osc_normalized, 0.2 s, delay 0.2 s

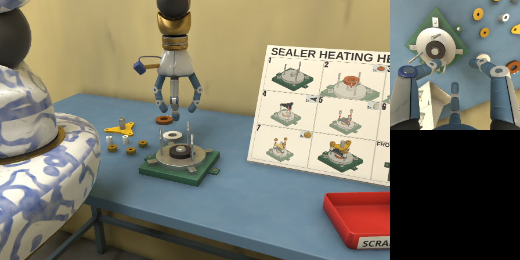R 428 -117 124, 0 -1 -100, 94 35 0, 61, tips 0 -38 147, 34 20 147, -33 19 146. Base. Camera -280 -458 404, 85 35 -39, 38 -92 0

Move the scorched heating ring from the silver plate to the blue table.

[-0.077, -0.051, 0.002, 0.000, 0.000, 0.000, 0.15, 0.000, 0.000, 0.000, 0.000, 0.000, 0.000, 0.000, 0.000, 0.000, 0.000, 0.000, 0.000]
